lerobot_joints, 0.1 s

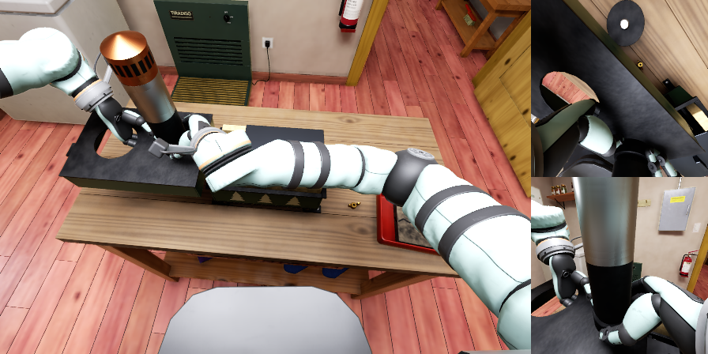R joints 64 14 -64 109 37 -92 144, 434 170 219, 14 70 -70, 99 -12 8, 52, tips 12 10 105, 20 76 108, 7 73 105. L joints 80 73 -85 90 164 -89 141, 454 211 208, -16 -94 -29, 34 -33 88, 0, tips 6 -41 100, 18 -45 105, 7 -50 108. Torso joints 268. Base. Camera 121 2 600, 52 -1 -85, -1 -100 0
{"right_j1.pos": 64.3, "right_j2.pos": 14.1, "right_j3.pos": -63.9, "right_j4.pos": 109.3, "right_j5.pos": 37.2, "right_j6.pos": -91.7, "right_j7.pos": 144.4, "right_grip.pos": 65, "right_thumb_x.pos": 12.4, "right_thumb_y.pos": 9.7, "right_thumb_z.pos": 104.5, "right_index_x.pos": 19.7, "right_index_y.pos": 75.7, "right_index_z.pos": 107.6, "right_middle_x.pos": 6.6, "right_middle_y.pos": 73.2, "right_middle_z.pos": 104.9, "left_j1.pos": 79.6, "left_j2.pos": 73.3, "left_j3.pos": -84.8, "left_j4.pos": 90.5, "left_j5.pos": 163.5, "left_j6.pos": -89.3, "left_j7.pos": 141.1, "left_grip.pos": 0, "left_thumb_x.pos": 6.4, "left_thumb_y.pos": -40.9, "left_thumb_z.pos": 99.6, "left_index_x.pos": 18.2, "left_index_y.pos": -45.2, "left_index_z.pos": 105.0, "left_middle_x.pos": 7.0, "left_middle_y.pos": -49.9, "left_middle_z.pos": 107.6, "t1.pos": 268.3, "forward.pos": 0.0, "left.pos": 0.0, "turn_left.pos": 0.0}

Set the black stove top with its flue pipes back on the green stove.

{"right_j1.pos": 65.5, "right_j2.pos": 13.0, "right_j3.pos": -64.5, "right_j4.pos": 108.0, "right_j5.pos": 37.6, "right_j6.pos": -91.9, "right_j7.pos": 145.5, "right_grip.pos": 46, "right_thumb_x.pos": 16.5, "right_thumb_y.pos": 38.6, "right_thumb_z.pos": 98.3, "right_index_x.pos": 19.0, "right_index_y.pos": 70.6, "right_index_z.pos": 108.2, "right_middle_x.pos": 5.4, "right_middle_y.pos": 55.1, "right_middle_z.pos": 101.0, "left_j1.pos": 80.2, "left_j2.pos": 74.5, "left_j3.pos": -85.0, "left_j4.pos": 90.7, "left_j5.pos": 163.9, "left_j6.pos": -90.9, "left_j7.pos": 141.8, "left_grip.pos": 1, "left_thumb_x.pos": 16.9, "left_thumb_y.pos": -62.3, "left_thumb_z.pos": 86.8, "left_index_x.pos": 16.2, "left_index_y.pos": -28.2, "left_index_z.pos": 96.6, "left_middle_x.pos": 3.3, "left_middle_y.pos": -26.8, "left_middle_z.pos": 94.0, "t1.pos": 268.5, "forward.pos": 0.0, "left.pos": -0.1, "turn_left.pos": 0.0}
